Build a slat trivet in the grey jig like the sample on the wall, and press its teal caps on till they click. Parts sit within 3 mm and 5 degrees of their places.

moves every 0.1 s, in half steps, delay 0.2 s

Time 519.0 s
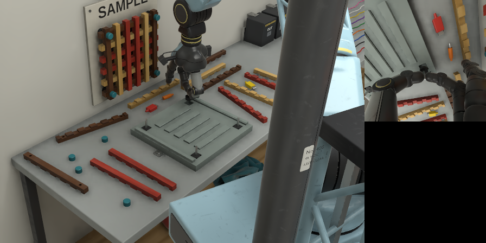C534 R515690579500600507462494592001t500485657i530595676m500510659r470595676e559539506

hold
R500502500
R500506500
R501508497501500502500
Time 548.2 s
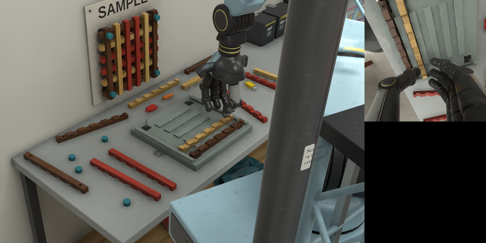C534 R539684553497600503456496590020t500477676i530521678m500521679r470520679e573521491

R529502550500564500500e483514514
R526504549500564500500e484516516
R531506549502564499500e481518518
R529506550502564499500
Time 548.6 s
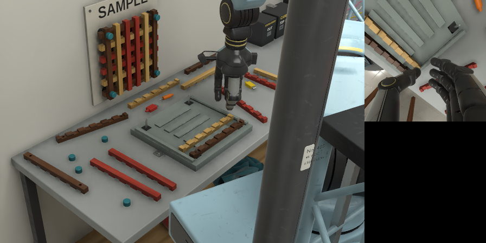C534 R545684563499600503501497600020t500477676i530521678m500521679r470520679e569524493

R528510548500564500500
R528514548500564500500
R528516548500562500500
R524518542502552499500
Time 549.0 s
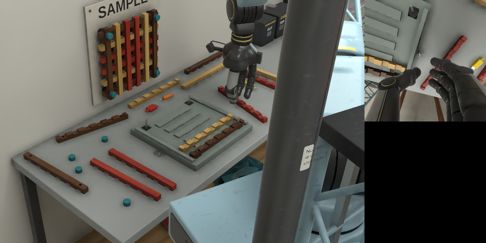C534 R551686573501600503547497588020t500477676i530521678m500521679r470520679e566528498

R520518535502542499500
R513516522502530499500
R508510514500518500500
R503504505500508500500
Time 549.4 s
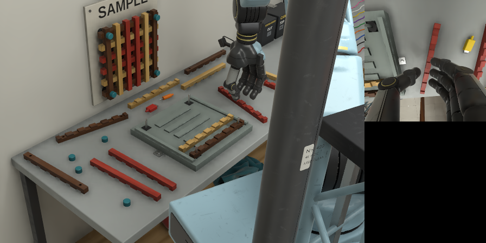C534 R556689582502600503577497563020t500477676i530521678m500521679r470520679e562534503

hold
R500500500
hold
hold
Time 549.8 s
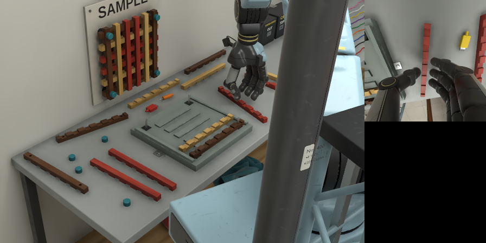C534 R557691584502600502582497556020t500477676i530521678m500521679r470520679e561536504

R500504500
R499512498501502497500
R499524498
R499534498
